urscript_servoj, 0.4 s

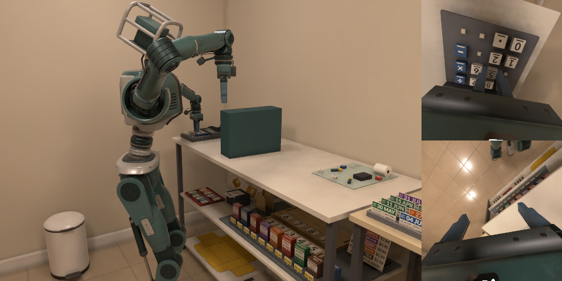R joints 147 55 -116 115 -53 98 -124, 343 -237 397, 0 0 -100, 0 100 0, 110. L joints 61 94 -104 47 124 -62 -27, 183 771 50, 0 0 -100, -49 87 0, 21. Torso joints 469. Base. Camera 311 -1539 562, -1 97 -24, 100 1 -2
servoj([2.5662, 0.9560, -2.0230, 2.0122, -0.9212, 1.7069, -2.1705]) # right
rq_move(0) # right
servoj([1.0692, 1.6384, -1.8178, 0.8195, 2.1584, -1.0815, -0.4655]) # left
rq_move(206) # left
set_torso([0.469])
set_base([0.000, 0.000, 0.0000])

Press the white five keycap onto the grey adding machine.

servoj([2.5646, 0.9422, -2.0206, 2.0079, -0.9167, 1.7041, -2.1645]) # right
servoj([1.0279, 1.5808, -1.8800, 0.7480, 2.2747, -1.0447, -0.5236]) # left
rq_move(227) # left
set_base([0.000, 0.000, -0.0002])
